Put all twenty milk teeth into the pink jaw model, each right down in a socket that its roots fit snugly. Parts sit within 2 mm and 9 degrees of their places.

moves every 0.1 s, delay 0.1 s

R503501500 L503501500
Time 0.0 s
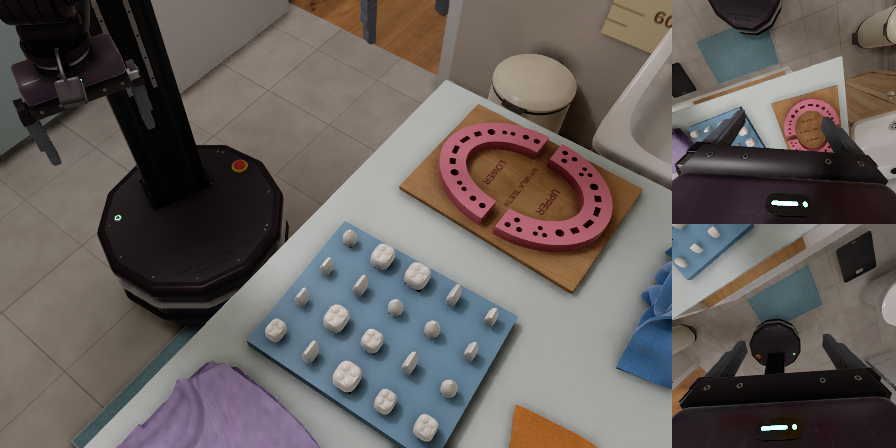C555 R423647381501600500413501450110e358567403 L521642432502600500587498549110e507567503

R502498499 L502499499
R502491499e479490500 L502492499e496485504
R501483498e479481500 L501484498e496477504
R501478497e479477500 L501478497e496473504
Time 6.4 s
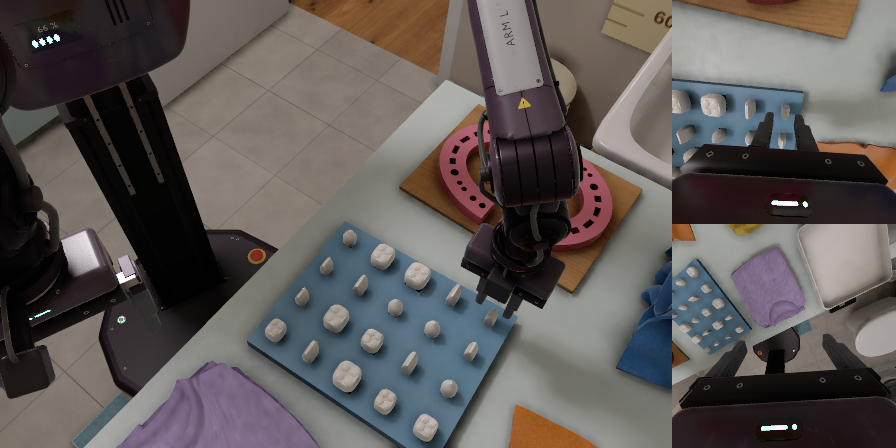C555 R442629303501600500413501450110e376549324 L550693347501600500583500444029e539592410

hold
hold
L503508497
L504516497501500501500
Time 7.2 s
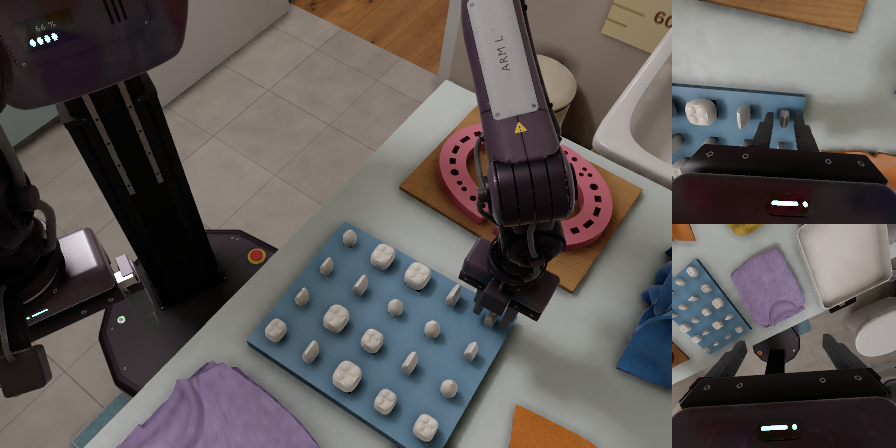C555 R442629303501600500413501450110e376549324 L550701346500600501583500444029e538597408

L502506499
hold
hold
hold
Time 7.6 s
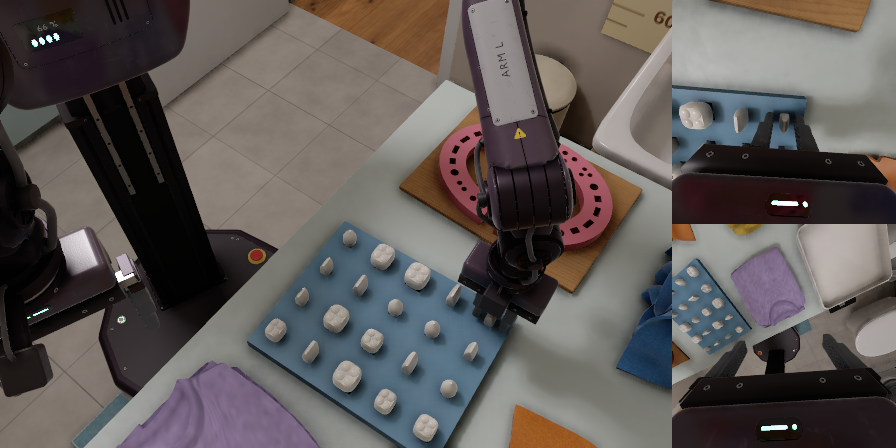C555 R442629303501600500413501450110e376549324 L551702346500600500583500444029e537598407

L502503498500500500471
hold
hold
hold
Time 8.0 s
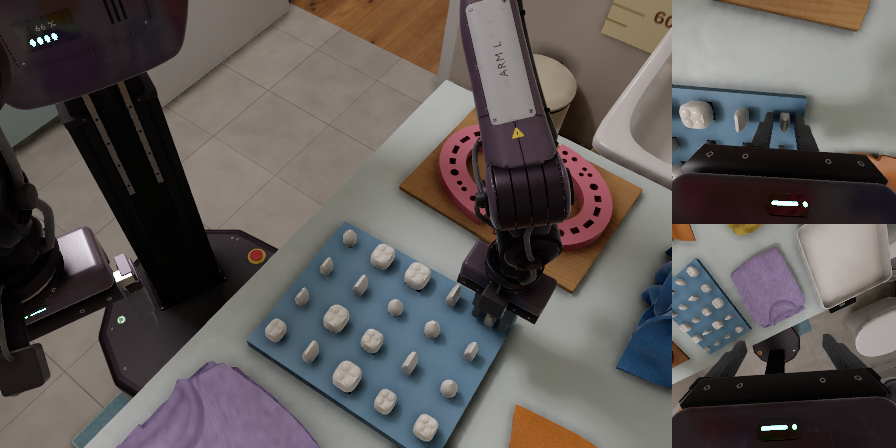C555 R442629303501600500413501450110e376549324 L550702346501600500583500444023e537598407

hold
hold
L502502499
L502497499
L501491499
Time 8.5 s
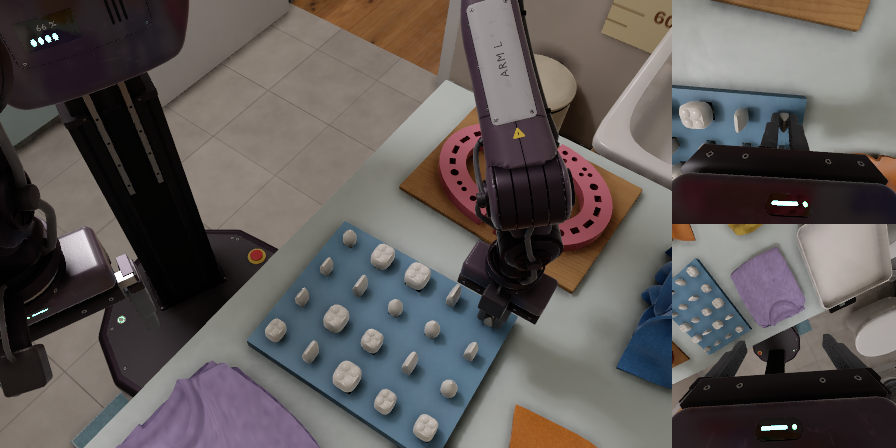C555 R442629303501600500413501450110e376549324 L551702346500600500583500444013e537598407

L501482499
L503476499e503477510
L506476502501502501500
L510478507501505501500
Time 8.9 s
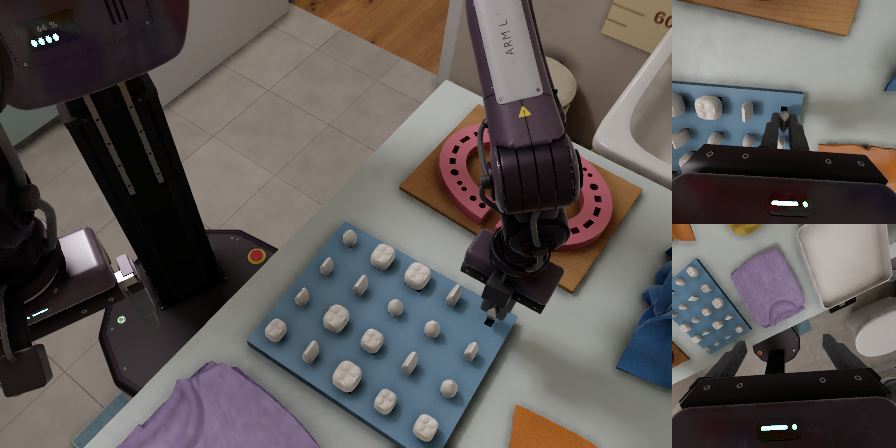C555 R442629303501600500413501450110e376549324 L551693346501600500583499444013e538594410

L520484516501510501500
L529490525500515501500
L537497533500517501500
L543502538500519500500
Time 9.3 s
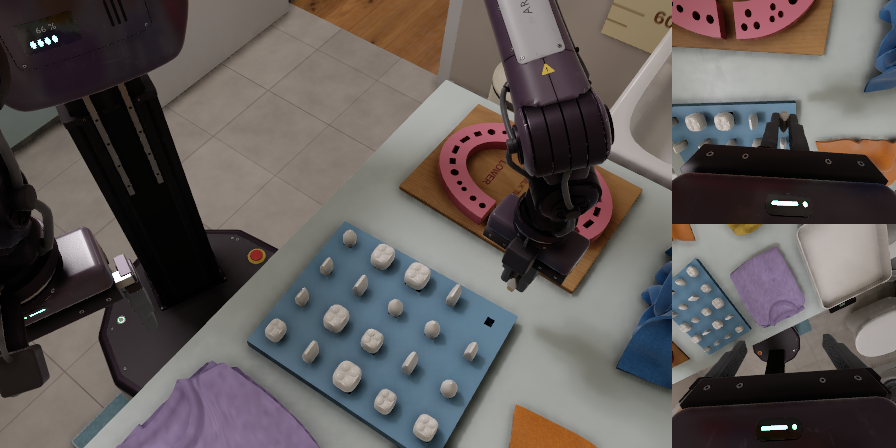C555 R442629303501600500413501450110e376550324 L558685354500600500573500432013e540589417

L546503539500520500500
L544504539501520500500e506501535
L540504535501518500500
L535504530500516500500
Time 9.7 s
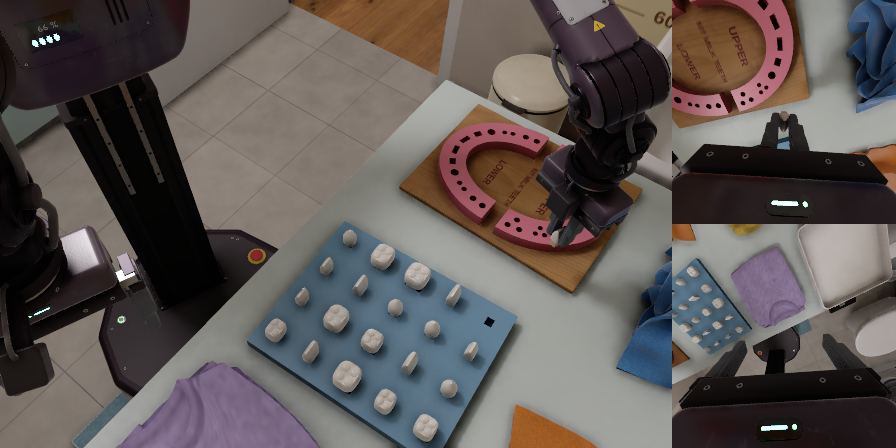C555 R442629303501600500413501450110e376549324 L577685372500600500550500413013e543590428

L525504521500512500500
L516503513500507500500
L509502506501503500500
L505502501
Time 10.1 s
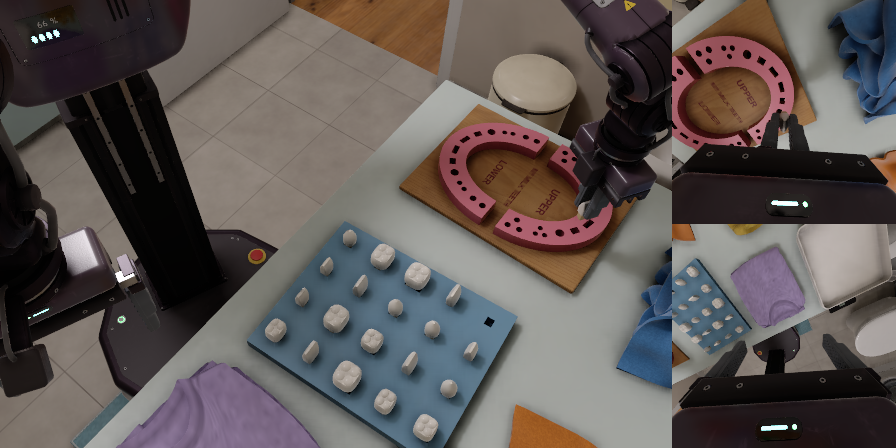C555 R442629303501600500413501450110e375549324 L587685383500600500533500405013e543591431

hold
hold
L504512499
L505520499500500501500e502505513
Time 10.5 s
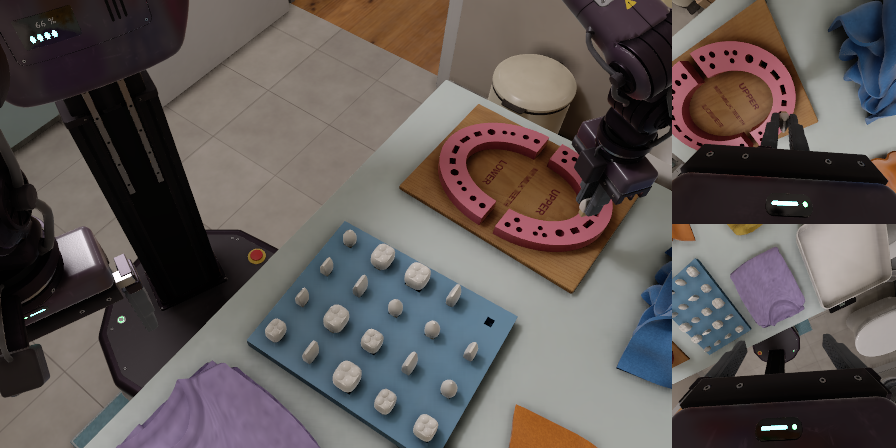C555 R442629303501600500413501450110e375549324 L587685383501600501532501405013e543591431

L505524499e501509511
L505523499
L504519498
L503516499
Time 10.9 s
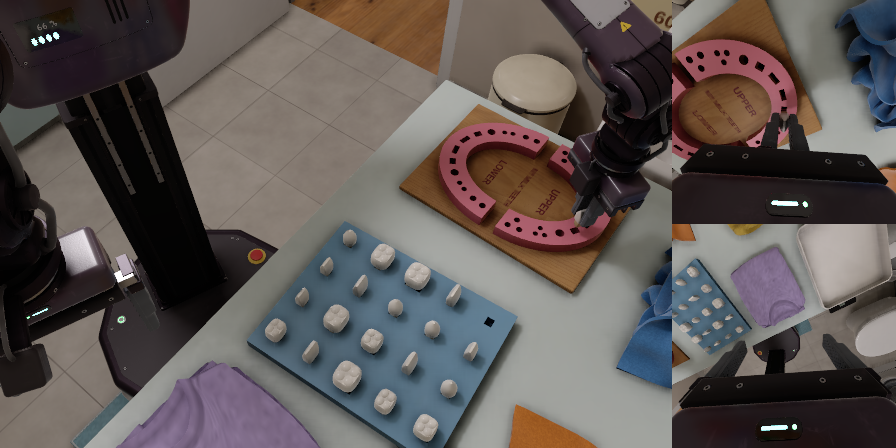C555 R442629303501600500413501450110e376549324 L588693383500600501532501405013e543597429

L503514499
L503513499
L503512499
L503511499
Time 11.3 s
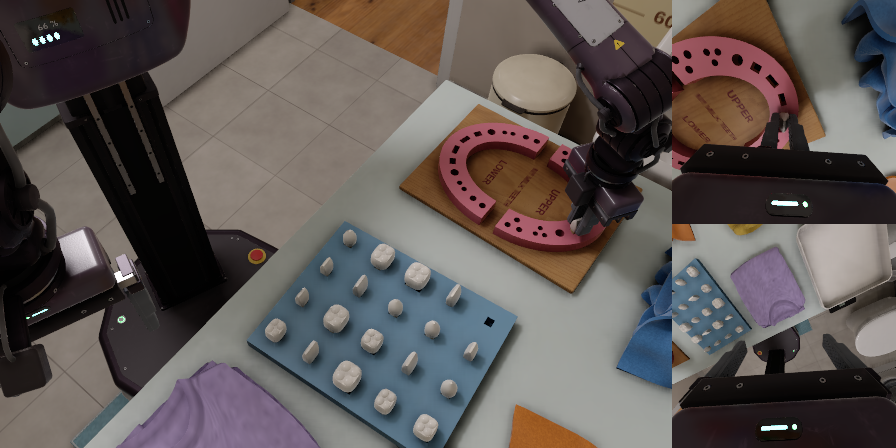C555 R442629303501600500413501450110e375549324 L588698383500600501532501405013e543599427

L504508499
L504506499500500500500
hold
hold
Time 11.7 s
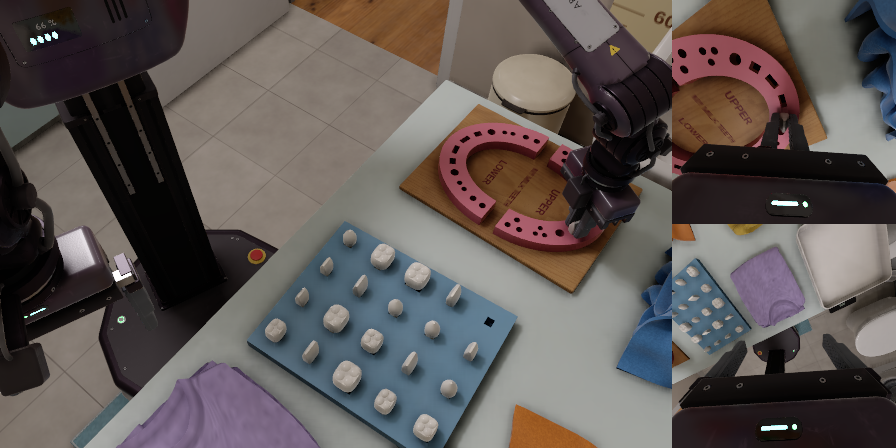C555 R442629303501600500413501450110e376549324 L588700383501600500532500405013e543600427

L504506499500500501516
R503501498
hold
hold
